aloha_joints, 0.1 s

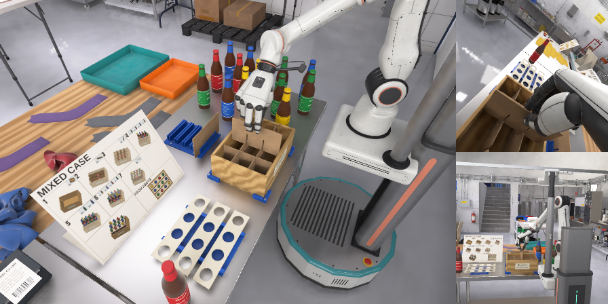R joints -21 3 124 39 58 -120, 421 304 198, 0 8 -100, 0 100 8, 0, tips 21 57 176, 33 76 178, 8 76 178, -15 61 80, -31 59 72. Torso joints 522. Base. Camera 137 1034 859, 34 -61 -71, -88 -48 0
[-0.371, 0.054, 2.165, 0.676, 1.019, -2.095, 0.00, 0.021, 0.057, 0.176, 0.033, 0.076, 0.178, 0.008, 0.076, 0.178, -0.015, 0.061, 0.080, -0.031, 0.059, 0.072, 0.522, 0.000, 0.000, 0.000]

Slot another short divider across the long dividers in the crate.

[-0.370, 0.104, 2.192, 0.745, 0.968, -2.164, 0.00, 0.024, 0.081, 0.167, 0.030, 0.063, 0.173, 0.008, 0.064, 0.172, -0.014, 0.060, 0.079, -0.031, 0.059, 0.072, 0.521, 0.000, 0.000, 0.000]
